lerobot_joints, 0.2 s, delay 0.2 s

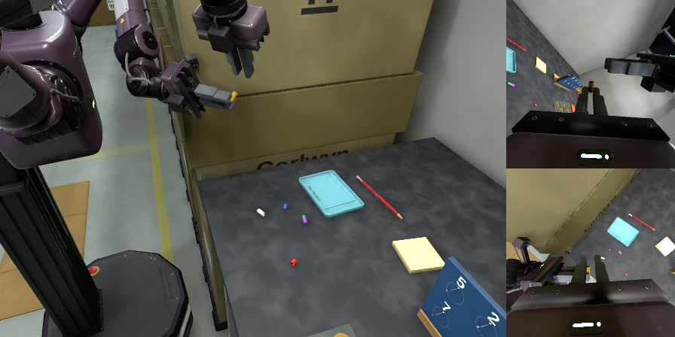R joints 8 129 25 111 -68 53 100, 424 -281 348, 30 31 -90, 65 -76 -4, 15. L joints 138 -9 -113 115 -12 -58 -141, 387 -284 292, 60 -80 3, -36 -24 90, 9. Torso joints 655. Camera 216 -852 575, 30 74 -60, 93 -37 -1
{"right_j1.pos": 8.4, "right_j2.pos": 129.0, "right_j3.pos": 25.0, "right_j4.pos": 110.5, "right_j5.pos": -68.5, "right_j6.pos": 53.3, "right_j7.pos": 99.8, "right_grip.pos": 13, "left_j1.pos": 137.7, "left_j2.pos": -9.1, "left_j3.pos": -112.9, "left_j4.pos": 115.0, "left_j5.pos": -12.0, "left_j6.pos": -58.0, "left_j7.pos": -140.9, "left_grip.pos": 8, "t1.pos": 655.2}

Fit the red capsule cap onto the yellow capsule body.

{"right_j1.pos": 7.7, "right_j2.pos": 123.8, "right_j3.pos": 14.8, "right_j4.pos": 111.4, "right_j5.pos": -68.6, "right_j6.pos": 44.5, "right_j7.pos": 92.9, "right_grip.pos": 19, "left_j1.pos": 137.7, "left_j2.pos": -9.1, "left_j3.pos": -112.9, "left_j4.pos": 115.0, "left_j5.pos": -12.0, "left_j6.pos": -58.0, "left_j7.pos": -140.9, "left_grip.pos": 6, "t1.pos": 655.1}
